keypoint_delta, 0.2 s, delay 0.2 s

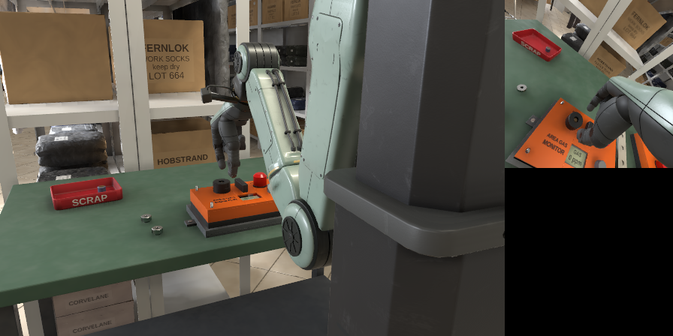R -58 251 878, 0 100 0, -40 0 92, 29, tips 19 23 149, 20 88 150, 8 52 90, -14 48 80. Base. Camera 367, 0 28 96, 100 0 0

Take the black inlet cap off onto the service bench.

R489506495501500497497500505t500500500i500501500m500500500r501500500 B500500500
